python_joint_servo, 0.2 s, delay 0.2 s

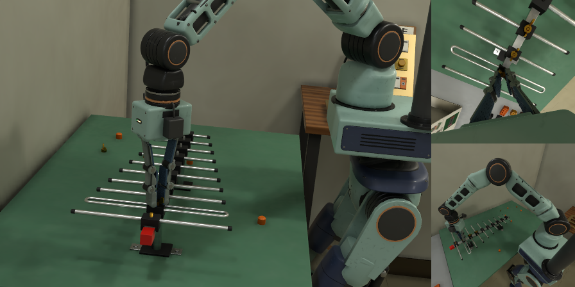R joints -39 48 8 82 -8 51 97, 450 405 135, 0 1 -100, -75 -66 -1, 13. Torso joints 398. Base. Camera 275 1578 658, 6 -94 -33, -99 -9 8
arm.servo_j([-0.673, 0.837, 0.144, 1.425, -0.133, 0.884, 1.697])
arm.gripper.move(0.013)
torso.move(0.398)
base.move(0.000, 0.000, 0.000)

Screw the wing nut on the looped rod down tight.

arm.servo_j([-0.799, 0.830, -0.045, 1.424, 0.037, 0.881, 2.460])
arm.gripper.move(0.000)
